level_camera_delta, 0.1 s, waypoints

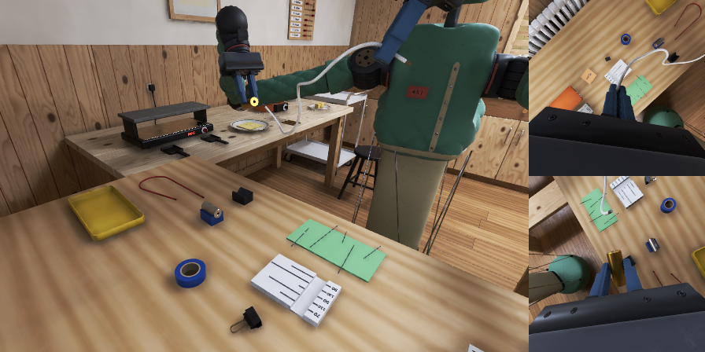R -38 146 765, 25 87 -43, -86 0 -50, 24. L 162 12 404, -44 90 -5, 10 11 99, 3. Camera 447, 1 44 90, 100 -2 0

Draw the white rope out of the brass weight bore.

R496498506501500501476 L522480458503484499497
